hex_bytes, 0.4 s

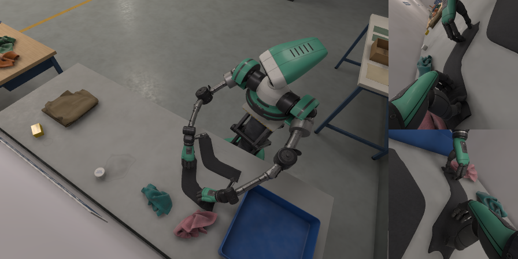R 32 1141 539, 0 100 -1, -1 -1 -100, 48, tips 15 17 124, 21 79 125, 4 80 125, -13 78 121, -28 80 110. L 126 1145 316, -7 99 -12, 89 0 -46, 38, tips 15 -22 124, 21 -74 125, 4 -76 125, -12 -75 121, -28 -77 109. Base. Camera 1161, 4 82 57, 100 -5 0

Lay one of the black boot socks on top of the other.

7FF8457FC8008008009F48028438017FF7AB8017FE7A48018017B38018017C57FB8017C2803800800800B4780A76A7ED7FD8457FD8008277F680083F800802841800800800800
